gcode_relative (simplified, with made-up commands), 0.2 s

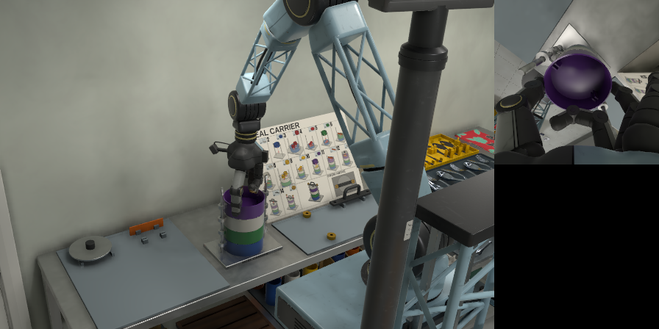R 630 3 179, -2 2 -100, 62 -78 -3, 115, tips 0 -69 178, 30 123 158, 0 69 177, -30 -25 119. Base. Camera -506 774 972, 74 -51 -45, -56 -83 2

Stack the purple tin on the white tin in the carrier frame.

G91 G1 X0.0 Y0.0 Z0.0 A0.0 B0.0 C0.0 S139.3
M100 (thumb) 0.0 -25.3 -4.5
M100 (index) 0.0 -16.4 12.4
M100 (middle) 0.0 18.8 -0.5
